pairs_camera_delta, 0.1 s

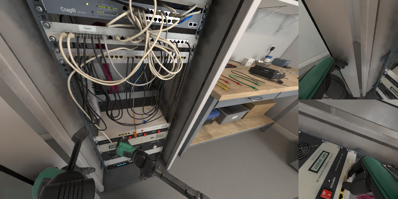R -152 236 581, -26 -31 91, -96 -1 -28, 1, tips 15 35 126, 16 58 127, 6 45 62, -10 43 56, -22 41 51. L -249 233 324, -8 46 88, 100 1 9, 96, tips 15 12 123, 21 -106 124, 4 -106 125, -13 -107 122, -28 -104 102. Camera 1169, 9 -80 -60

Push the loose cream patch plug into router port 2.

R: position x=-1 y=-3 z=+3 rotation rx=+0.0 ry=+0.3 rz=-0.4 grip=-1 thumb thumb_x=+1 thumb_y=+13 thumb_z=-4 index index_x=+2 index_y=-13 index_z=-4 middle middle_x=+0 middle_y=+0 middle_z=+1 ring ring_x=+0 ring_y=+0 ring_z=+0 little little_x=+1 little_y=-1 little_z=+0 | L: position x=+0 y=+0 z=+0
